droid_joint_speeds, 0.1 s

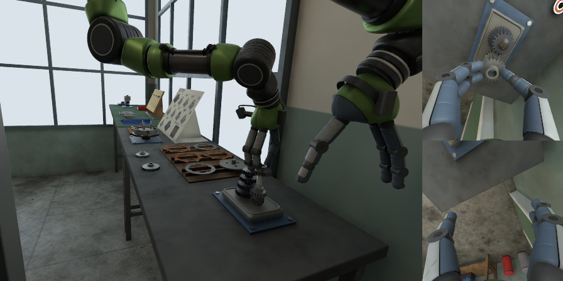R joints -8 49 27 6 -116 8, 636 -135 188, 0 0 -100, 100 0 0, 126, tips 0 -75 146, 12 74 147, -12 74 147. L joints -26 14 77 -38 -75 -109, 558 63 134, 0 0 -100, 76 65 0, 30, tips 0 23 144, 12 -25 147, -12 -25 147. Torso joints 808. Base. Camera 387 -473 319, 8 97 -24, 100 -7 6

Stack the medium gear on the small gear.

[0.00, -0.04, 0.08, 0.00, -0.04, 0.01, 0.00, 0.000, 0.000, 0.000, 0.000, 0.000, 0.000, 0.000, 0.000, 0.000, 0.01, -0.03, 0.08, 0.01, -0.03, -0.04, 0.88, 0.000, 0.000, 0.000, 0.000, 0.000, 0.000, 0.000, 0.000, 0.000, 0.000, 0.000, 0.000, 0.00]
